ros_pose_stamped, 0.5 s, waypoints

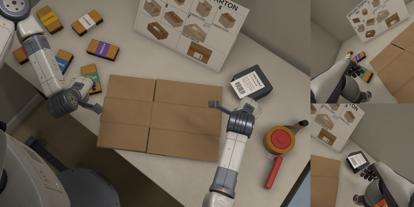R 736 -220 163, 0 0 -100, 97 25 0, 55, tips 15 12 125, 21 82 126, 4 82 125, -12 83 122, -27 85 110. L 372 178 162, 0 0 -100, -81 -59 0, 55, tips 15 -12 125, 21 -81 126, 4 -82 125, -12 -82 122, -27 -85 110. Base. Camera 273 -303 1317, 22 25 -94, 76 -65 0
right_pose: {position: {x: 0.7364, y: -0.2198, z: 0.1628}, orientation: {x: -0.613, y: -0.790, z: -0.001, w: 0.003}}
right_gripper: {position: 0.0546}
right_thumb: {thumb_x: 0.0150, thumb_y: 0.0124, thumb_z: 0.1246}
right_index: {index_x: 0.0210, index_y: 0.0815, index_z: 0.1257}
right_middle: {middle_x: 0.0041, middle_y: 0.0824, middle_z: 0.1254}
right_ring: {ring_x: -0.0124, ring_y: 0.0827, ring_z: 0.1217}
right_little: {little_x: -0.0274, little_y: 0.0847, little_z: 0.1096}
left_pose: {position: {x: 0.3723, y: 0.1780, z: 0.1620}, orientation: {x: 0.890, y: -0.455, z: -0.002, w: 0.000}}
left_gripper: {position: 0.0547}
left_thumb: {thumb_x: 0.0150, thumb_y: -0.0120, thumb_z: 0.1246}
left_index: {index_x: 0.0210, index_y: -0.0812, index_z: 0.1257}
left_middle: {middle_x: 0.0041, middle_y: -0.0821, middle_z: 0.1254}
left_ring: {ring_x: -0.0124, ring_y: -0.0823, ring_z: 0.1217}
left_little: {little_x: -0.0275, little_y: -0.0847, little_z: 0.1096}
base: {forward: 0.0000, left: 0.0000, turn_left: 0.000}

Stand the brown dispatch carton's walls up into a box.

right_pose: {position: {x: 0.7362, y: -0.2195, z: 0.0676}, orientation: {x: -0.613, y: -0.790, z: 0.000, w: 0.003}}
right_thumb: {thumb_x: 0.0152, thumb_y: 0.0120, thumb_z: 0.1246}
right_index: {index_x: 0.0209, index_y: 0.0817, index_z: 0.1257}
right_middle: {middle_x: 0.0040, middle_y: 0.0821, middle_z: 0.1254}
right_ring: {ring_x: -0.0125, ring_y: 0.0820, ring_z: 0.1217}
left_pose: {position: {x: 0.3725, y: 0.1777, z: 0.0664}, orientation: {x: 0.890, y: -0.455, z: -0.003, w: 0.001}}
left_gripper: {position: 0.0550}
left_thumb: {thumb_x: 0.0152, thumb_y: -0.0121, thumb_z: 0.1246}
left_index: {index_x: 0.0209, index_y: -0.0814, index_z: 0.1257}
left_middle: {middle_x: 0.0040, middle_y: -0.0819, middle_z: 0.1254}
left_ring: {ring_x: -0.0124, ring_y: -0.0821, ring_z: 0.1216}
base: {forward: 0.0000, left: -0.0001, turn_left: 0.000}
